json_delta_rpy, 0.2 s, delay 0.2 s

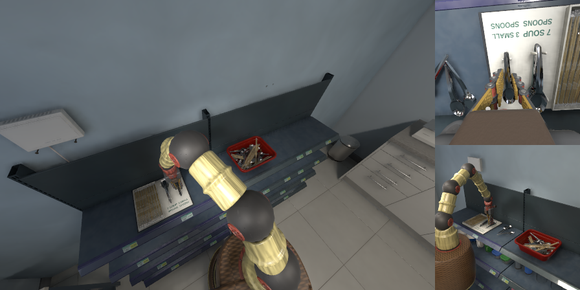R 536 351 42, -1 -1 -100, -25 97 0, 20. Base. Camera 57 182 956, 65 -14 -75, -20 -98 0

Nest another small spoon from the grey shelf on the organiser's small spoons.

{"arm": {"position": {"x": 0.3, "y": 0.1, "z": 12.2}, "rotation": {"roll": -0.1, "pitch": -0.2, "yaw": 0.0}, "grip": 0.17}}
